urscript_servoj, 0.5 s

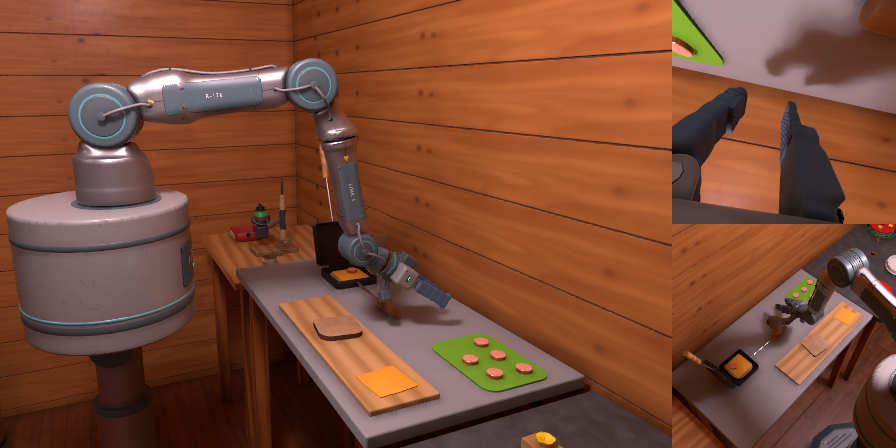R joints 1 76 93 -9 -46 5, 749 21 77, 83 11 -55, -10 99 4, 46. Torso joints 454. Base. Camera 250 -1153 568, 20 95 -24, 98 -21 0
servoj([0.0106, 1.3327, 1.6273, -0.1610, -0.8112, 0.0881])
rq_move(125)
set_torso([0.454])
set_base([0.000, 0.000, 0.0000])

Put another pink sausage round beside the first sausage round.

servoj([0.1163, 1.4007, 1.4421, -0.0093, -0.6918, 0.0534])
